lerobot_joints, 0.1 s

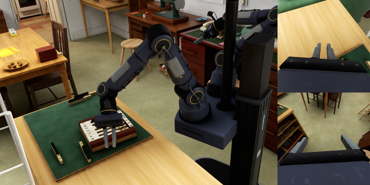R joints 13 -44 -14 137 13 37 119, 297 -308 247, 80 14 -59, 24 -97 9, 110. L joints 62 11 14 109 107 -64 125, 174 622 113, -46 53 -71, 76 65 0, 19. Torso joints 461. Base. Camera -545 1221 844, 59 -65 -48, -77 -63 -9
{"right_j1.pos": 12.6, "right_j2.pos": -43.9, "right_j3.pos": -14.0, "right_j4.pos": 137.0, "right_j5.pos": 13.5, "right_j6.pos": 36.6, "right_j7.pos": 119.2, "right_grip.pos": 100, "left_j1.pos": 62.2, "left_j2.pos": 11.0, "left_j3.pos": 14.1, "left_j4.pos": 108.7, "left_j5.pos": 107.3, "left_j6.pos": -64.0, "left_j7.pos": 125.5, "left_grip.pos": 17, "t1.pos": 461.1, "forward.pos": 0.0, "left.pos": 0.0, "turn_left.pos": 0.0}

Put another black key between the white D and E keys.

{"right_j1.pos": 12.7, "right_j2.pos": -43.9, "right_j3.pos": -14.0, "right_j4.pos": 137.0, "right_j5.pos": 13.5, "right_j6.pos": 36.6, "right_j7.pos": 119.3, "right_grip.pos": 100, "left_j1.pos": 56.2, "left_j2.pos": 20.7, "left_j3.pos": 15.3, "left_j4.pos": 95.4, "left_j5.pos": 111.8, "left_j6.pos": -76.2, "left_j7.pos": 128.9, "left_grip.pos": 17, "t1.pos": 461.1, "forward.pos": -0.2, "left.pos": 0.0, "turn_left.pos": 0.0}
